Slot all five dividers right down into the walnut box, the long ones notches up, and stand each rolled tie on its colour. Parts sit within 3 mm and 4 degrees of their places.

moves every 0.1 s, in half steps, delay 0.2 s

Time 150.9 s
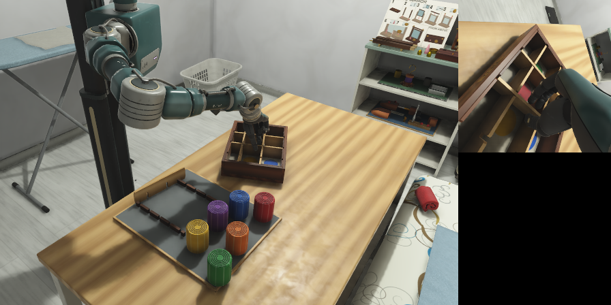C535 R526656494524596483514514598015t513532624i521562625m504562625r490540566l479539559e452589431

R435470457505476507500e437490471
R408488440508466508500
R390498429510460509500
R384500427512458508500
R384502425513458505500
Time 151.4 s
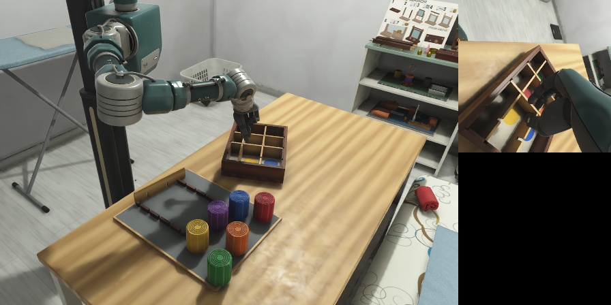C535 R514645486523597490498510599015t513532624i521562625m504562625r490540566l479539559e439585425

R384502425513456505500
R384502425512456503500
R384502425512456503500
R381502424513456501500
R384502425513456499500
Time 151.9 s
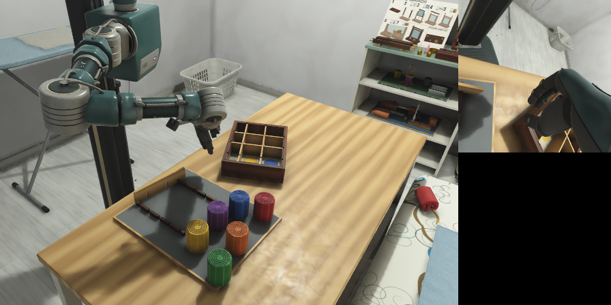C535 R485645467521597510462499592015t513532624i521562625m504562625r490540566l479539559e412587420

R394506433512462497500
R411510443510468498500
R439512461506478499500
R467512480503486501500
R486510493
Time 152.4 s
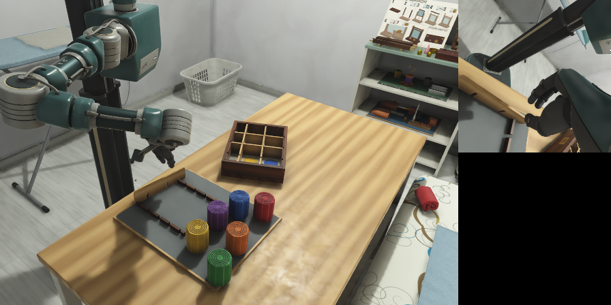C535 R458646450517595527433491573015t513532624i521562625m504562625r490540566l479539559e392585422

hold
hold
hold
R499504503
R501512502
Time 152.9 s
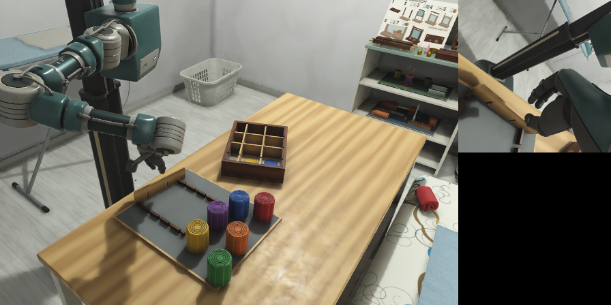C535 R454647447515594530428490569015t513532624i521562625m504562625r490540566l479539559e390585422

R501528502
R499544503
R497552503
R499552503500500500500
R499538503
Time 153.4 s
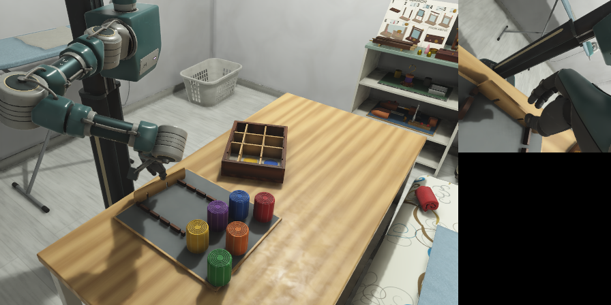C535 R454654447515594529428490569015t513532624i521562625m504562625r490540566l479539559e392585422

R499520503
R499506503
hold
hold
Rt501507500i500495500m500494500
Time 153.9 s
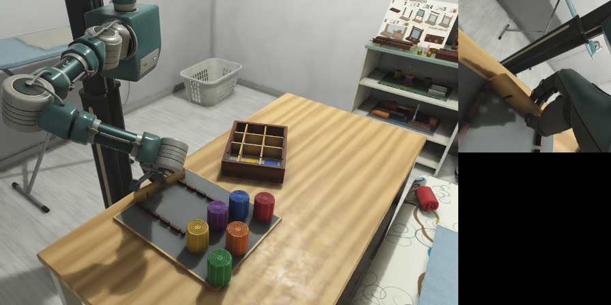C535 R454661447515594529428490569015t513532624i521562625m504562625r490540566l479539559e394587421

Rt503518495i500489496m501490495
Rt503519495i500489496m501490495
Rt503518494i500489496m501490495
Rt504521491i500490495m500490494
Rt504521490
Rt503521490i499490495
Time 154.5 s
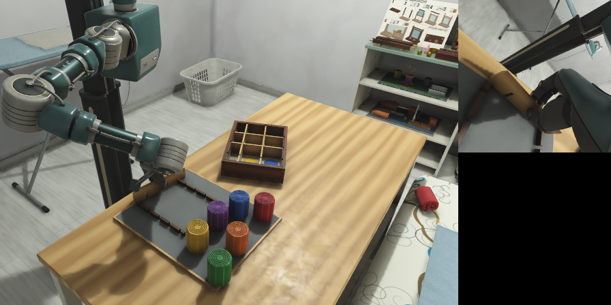C535 R454661447515594529428490569000t515541623i522556624m504556623r490540566l479539559e394587421

hold
Ri498489496
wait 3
R499490503
R499476503
R499450503
R503426503500502500500
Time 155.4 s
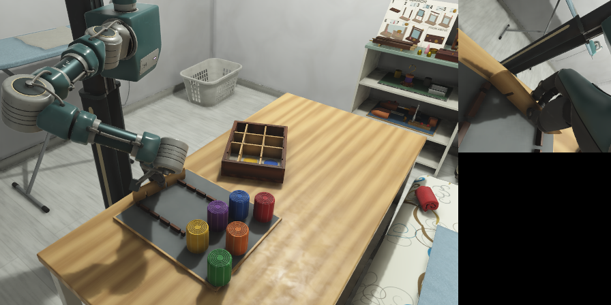C535 R454661447515594529428490569000t515542623i522556624m503556622r490540566l479539559e394587421

R517422510498508501500
R539432520495516502500
R575460537491528504500e542500490
R605484550488538503500e569502487
R623498559486544502500e582502488
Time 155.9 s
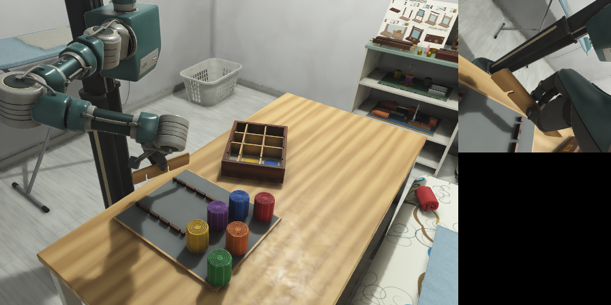C535 R456647448516595528431490572000t516541623i522556624m503555622r490540566l479539559e393585421

R629500563485548500500
R631500564486550498500
R631500564488552497500
R631500564487552495500e591498508
R629500563487550490500e596492514
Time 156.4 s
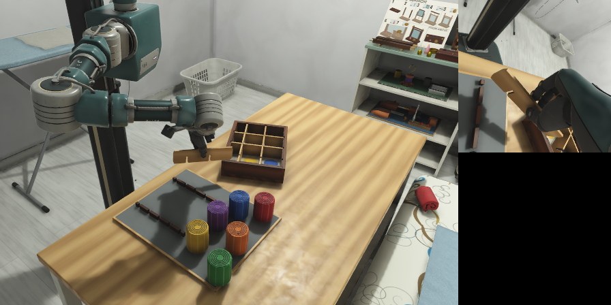C535 R487643462520598509464499593000t516541623i522556624m503555622r490540566l479539559e414586420

R617504557489544490500
R601510549491538491500
R567512534494526492500
R535512520495514493500
R511508506
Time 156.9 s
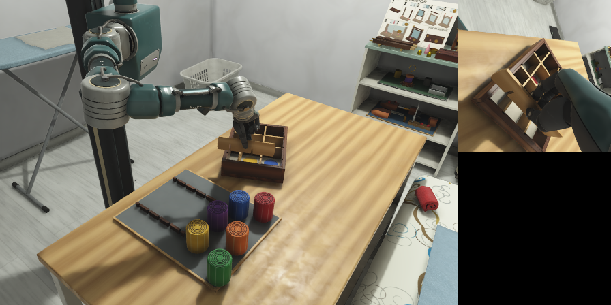C535 R518644476524597490504509600000t516541623i522556624m503555622r490540566l479539559e437585424

hold
hold
hold
R500504500507496497500
R501508497515492495500
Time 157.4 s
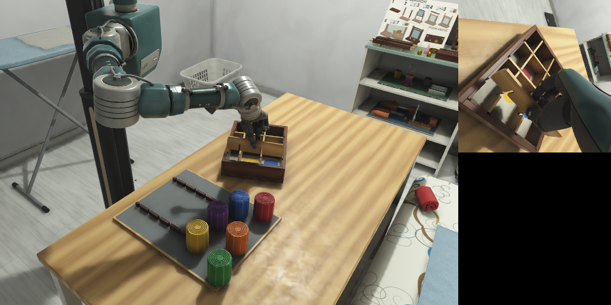C535 R523646478525596487510511599000t516541623i522556624m503555622r490540566l479539559e440586425

R499512494518492496500
R498508496515494495500
R499504498509496496500
hold
hold
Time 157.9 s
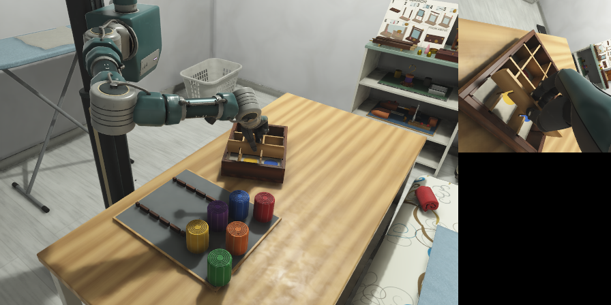C535 R523648477529596499505499600000t516541623i522556624m503555622r490540566l479539559e438589425

hold
hold
R497500503
R495500504
hold
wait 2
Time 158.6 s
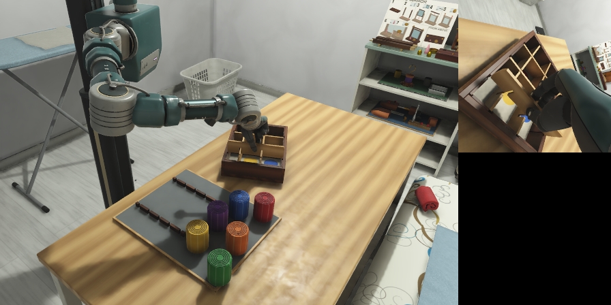C535 R523648477529596500505498600000t516541623i522556624m503555622r490540566l479539559e437590425

R499500503499498503500
hold
R502504504
R500506504
R498508501
R497504497
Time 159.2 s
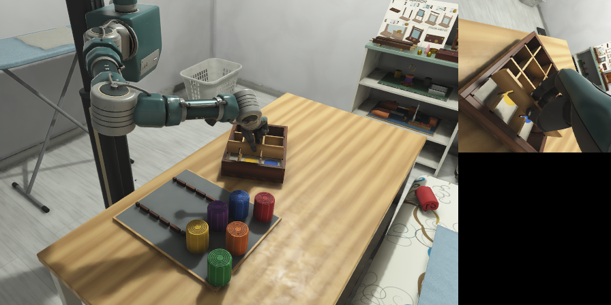C535 R523649477528596500504499600000t516541623i522556624m503555622r490540566l479539559e438590425

R498504501
R499502507
R498502505
R498502501
R498504501
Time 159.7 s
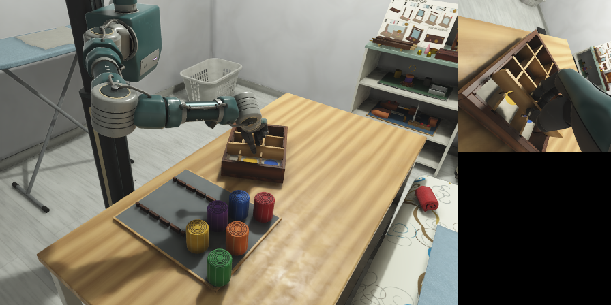C535 R523650477528596500504499600000t516541623i522556624m503554621r490540566l479539559e438591425

R499504503
hold
hold
hold
hold
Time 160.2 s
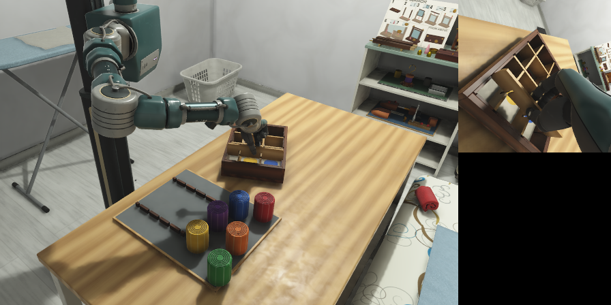C535 R523651477528596500504499600000t516541623i522556624m503554621r490540566l479539559e438591425

R498502505498500501500
R498506505496500500500
R499510503
R499510503
R499512503
R497512503
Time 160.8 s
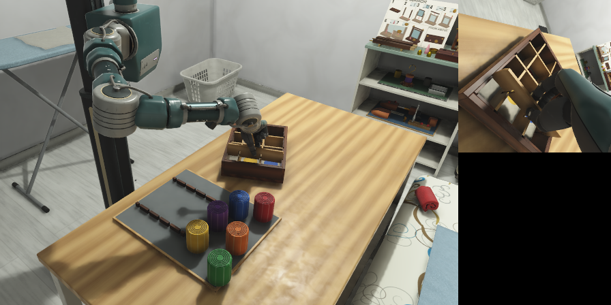C535 R523652477528596498504501600000t516541623i522556624m503554621r490540566l479539559e439591425

R497512503
R497512503498500501500
R497516503496500502500
R497520503495500502500e508496503
R497524503490498502500
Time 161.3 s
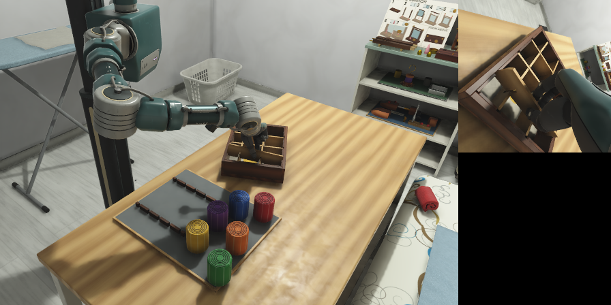C535 R523654477528596498504501600000t516541623i522556624m503554622r490540566l479539559e439592425

R498500501500500500500
R497498499503500501500
hold
hold
hold
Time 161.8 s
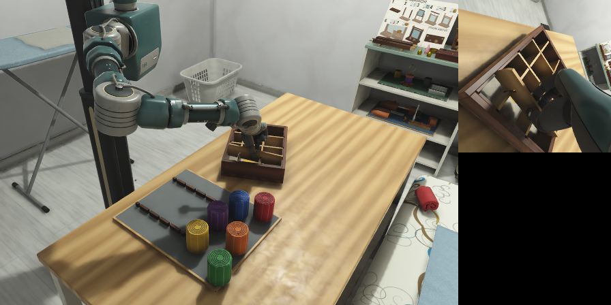C535 R523654477528596497504502600000t516541623i522556623m503554621r490540566l479539559e440591426

hold
R496502502497500499500t499498499i500505500m500506501
Rt498490500i499505500m500505500
Rt498491499i499505500m500506499
Rt499491500i499505500m499506500
Rt499498501i500504501m500505503
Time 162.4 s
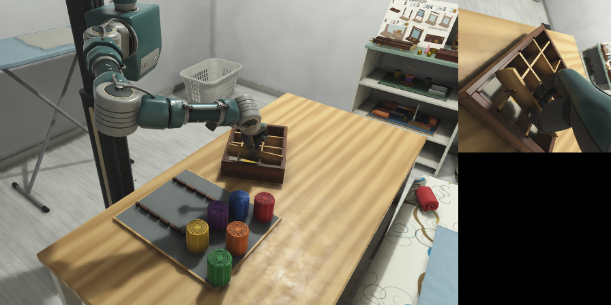C535 R523654477528596495504504600005t515538622i521559623m503558622r490540566l479539559e440591425

Ri501501501m501501502
Rt499501502i501498501m501499502
Ri500498501m501499502
hold
hold
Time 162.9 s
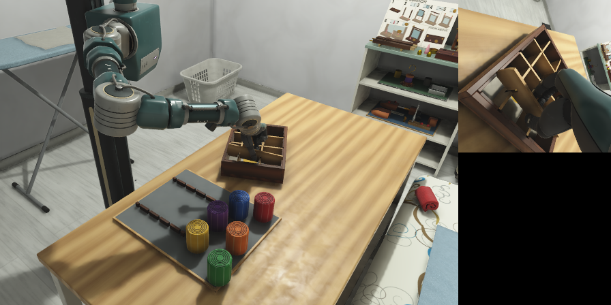C535 R523655477528596495504504600016t513531624i521563624m504562624r490540566l479539559e439591425

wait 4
R499498503
hold
hold
R500492504
R499484503
R499466503501500502500
R501450502502502504500
R501448502509506509500
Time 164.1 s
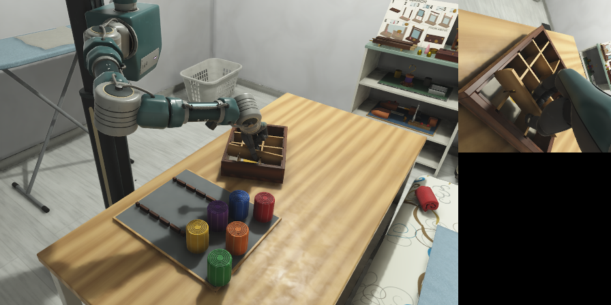C535 R523653477528596495504504600016t513532624i521562625m504562625r490540566l479539559e440590425

R503460501514510516500
R503484501517514519500
R503502501517516519500
R501512502514512516500
R501510502507506510500
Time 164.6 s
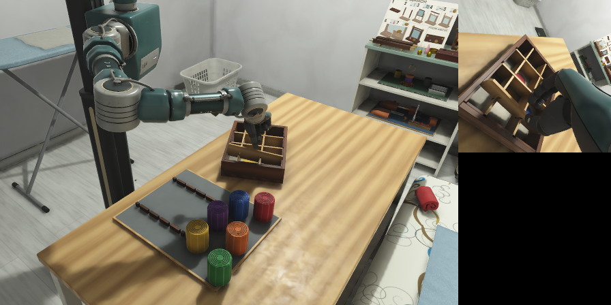C535 R524643477518598502510496599016t513532624i521562625m504562625r490540566l479539559e441588426

R499506503
hold
hold
hold
Rt503518496i500489496m500490495
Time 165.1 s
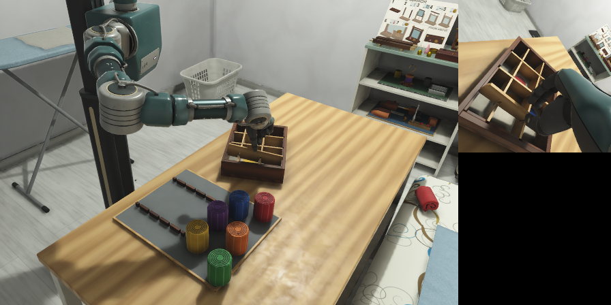C535 R524646477511599507516491598016t513532624i521562625m504562625r490540566l479539559e442590426

Rt503520495
Rt503519494i500489496m501490495
Rt502511496i499490495m501490494
Rm501491494
Ri499490495m500491494
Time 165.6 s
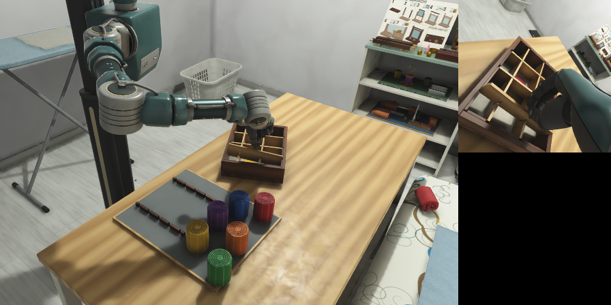C535 R524646477511599507516491598000t515546622i521554623m505552621r490540566l479539559e442590426

Ri500490495m500491494
Rm500492494
Ri499490495m501494495
Rm500494495
Rm499494495
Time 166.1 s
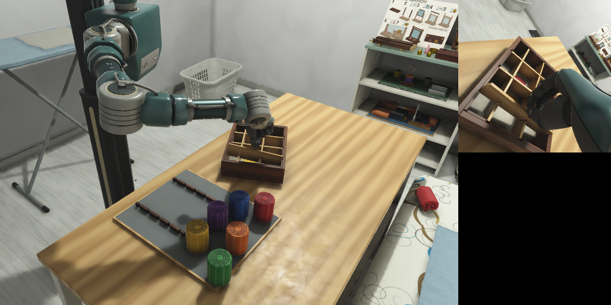C535 R524646477511599507516491598000t517544622i522553622m506546617r490540566l479539559e442590426

Rm500495495
R499500503m500495495
R499504503
R499508503m500495495
R499512503
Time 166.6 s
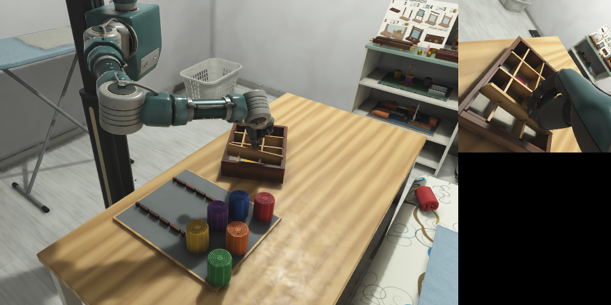C535 R524646477511599507516491598000t516544622i521553622m505545615r490540566l479539559e442590426

R499512503
R499512503
R497512503
R497516503500500500500
R499520503
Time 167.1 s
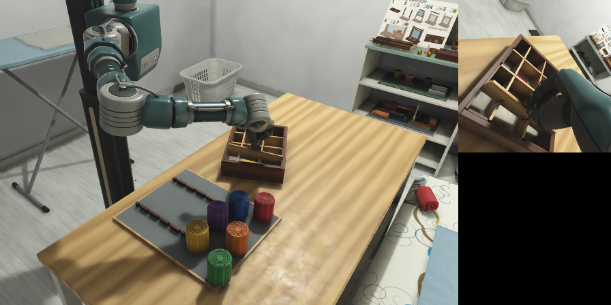C535 R524648477511599507517491598000t516545622i521553622m505544614r490540566l479539559e442591426

R499524503t501508497
R497526503
R497530503i499490495
R497534503
R497540503
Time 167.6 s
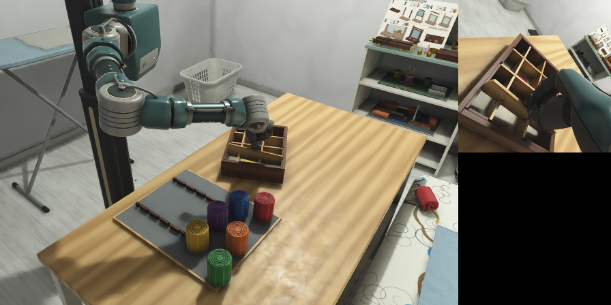C535 R524648477512599508517490598000t516546621i521554622m505544613r490540566l479539559e442592427

R497544503t501504499
R503500501500500500500i499490495
hold
Ri499490495
Ri499490495
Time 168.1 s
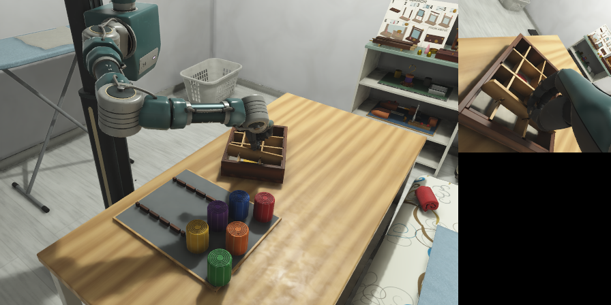C535 R524648477512599508517490598000t516544622i522553621m505544613r490540566l479539559e442592427

hold
R497502503m500497497
R497498503
R497488503
R497476503
R499468503i498490495
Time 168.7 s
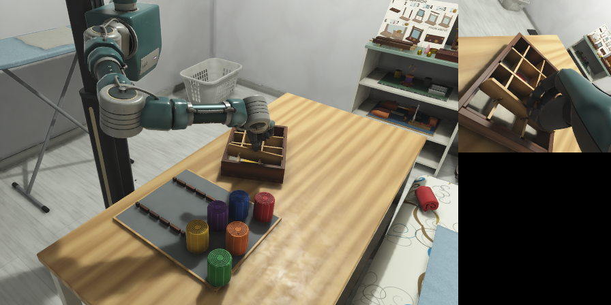C535 R524648477512599508517490598000t516544622i522552621m505543612r490540566l479539559e442592426

R498472501
R498484501
hold
R499498503
hold
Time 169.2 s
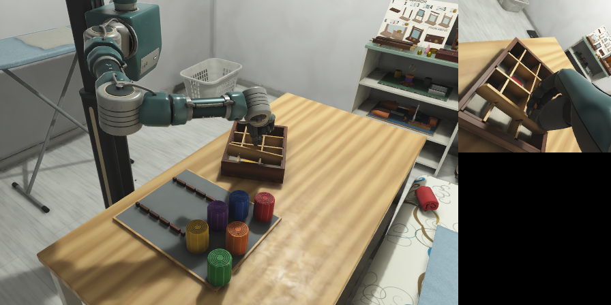C535 R524643477512599508517490598000t516543623i522551621m505543612r490540566l479539559e441590426

Rt499489502i502510505m501519513
R499500503498498501500t499488502i502511505
R497500503496498500500
R498502505493498499500
R498504505490496498500t500499500i501500500
R496510506484490498500e513490505
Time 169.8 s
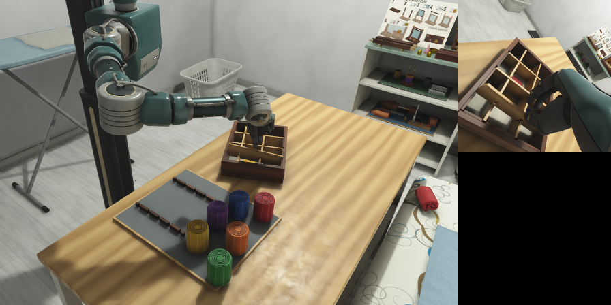C535 R524643477512599507516491598010t515534624i523560625m506559624r490540566l479539559e442590426

R496518506479486498500e516490506
R497522508484488498500e513496505
R498526505e508504503
R499524503497498499500i499500500
R498524501
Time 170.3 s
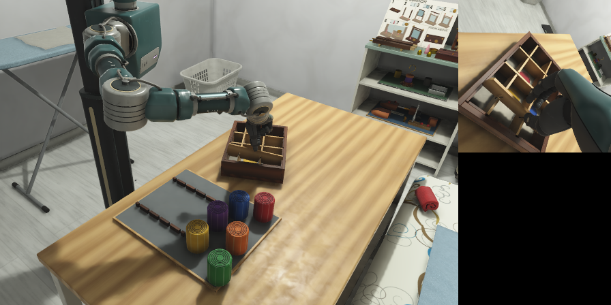C535 R524647477514599495508503600015t515532624i524562626m506562625r490540566l479539559e444589427

R497524503
R499520503
R499514503
hold
hold
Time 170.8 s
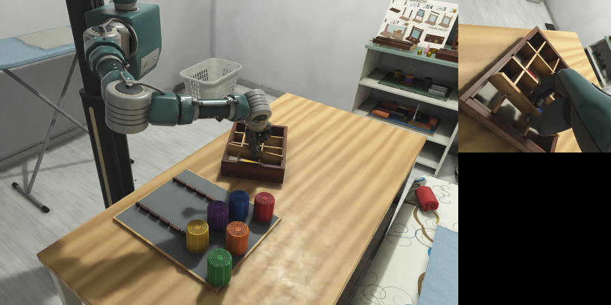C535 R524653477514599494507505600015t515532624i523562626m506562625r490540566l479539559e445591428

hold
Rt501511499i498493499m498491497
Rt503519495i498489496m498490495
Rt503519494i498489496m499490495
Rt504522491i499489496m501490494
Rt504524488i499490495
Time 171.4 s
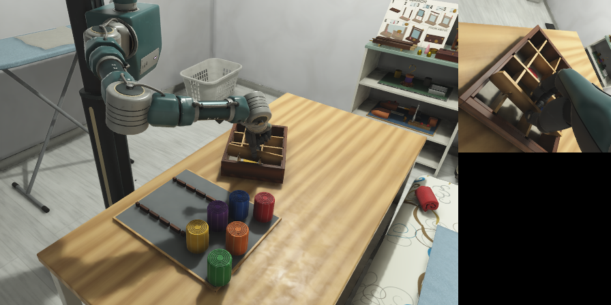C535 R524653477514599494507505600001t516539624i522556625m504555623r490540566l479539559e445591428

Rt504525487
Ri498490495
Rt503524488i498489496
Rm499490494
hold
hold
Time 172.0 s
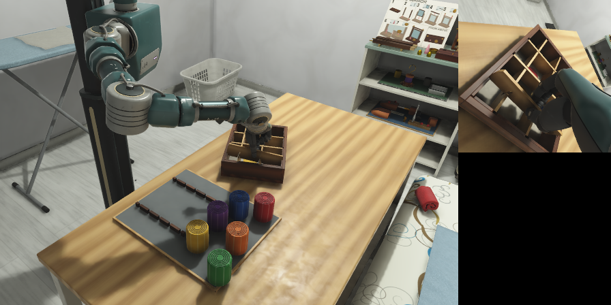C535 R524654477514599494507505600000t517541623i521556624m505554622r490540566l479539559e445591428

hold
hold
R499494503500502496500
R497490503499502494500
R497488503500500489500
R497488503499500487500
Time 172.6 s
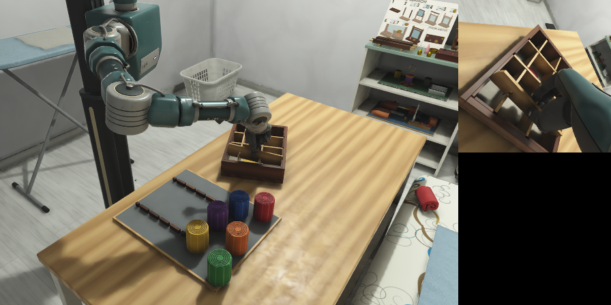C535 R524653477515599495507504600000t516541623i520556624m503554622r490540566l479539559e445591428

R496490502501500487500
R496490502501500488500
R496492502500500489500
R497494503
hold
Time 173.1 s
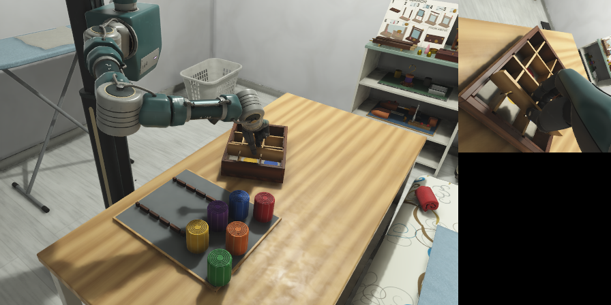C535 R523651477524597495508503600000t516541623i520556624m503554622r490540566l479539559e440591426

hold
hold
R499498503501500497500
R499500503500500496500
hold
R499504503
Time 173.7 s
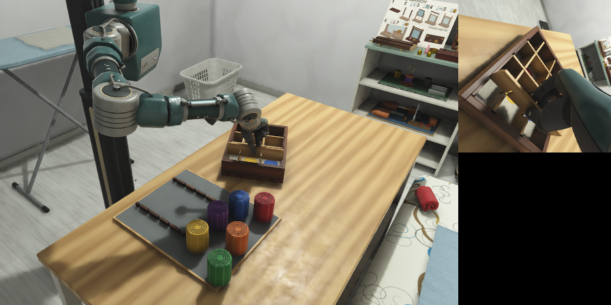C535 R523651477528596495507503600000t516541623i520556624m503554622r490540566l479539559e439591425

R499506503
R499508503
hold
hold
hold
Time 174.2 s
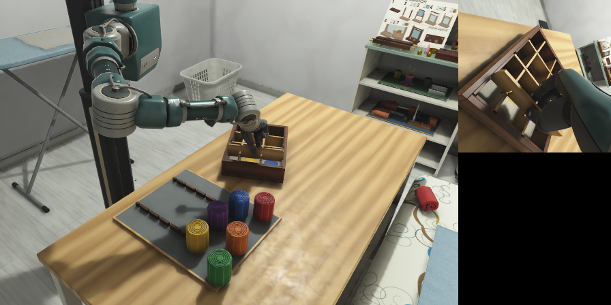C535 R523652477528596495508503600000t516541623i520556624m503554622r490540566l479539559e438591425

R498502501501500502500
R501504502500500504500
R501506502
R501506502
R499508503
R499508503
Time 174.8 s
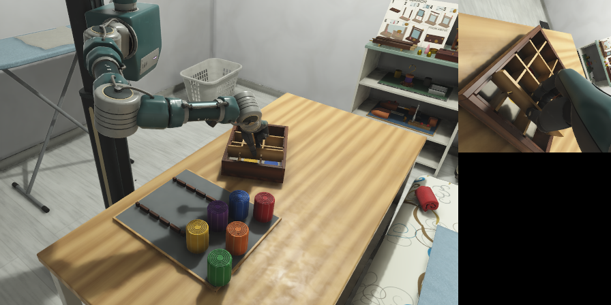C535 R524652477526596495507503600000t516541623i520556624m503554621r490540566l479539559e440592426

hold
hold
hold
hold
R499502503500500504500
R501504502500500509500
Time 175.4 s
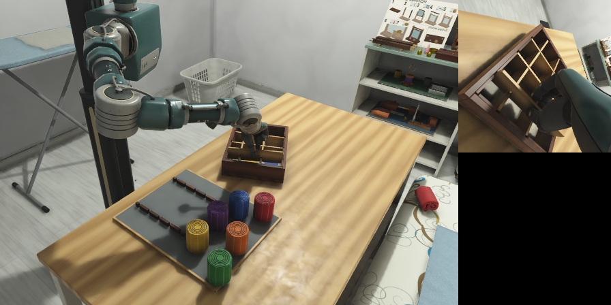C535 R524654477527596495507503600000t516541623i520556624m503554621r490540566l479539559e440592426

R501508502
R501510502499500503500
R499512503496500502500
R499512503
R499512503494500501500
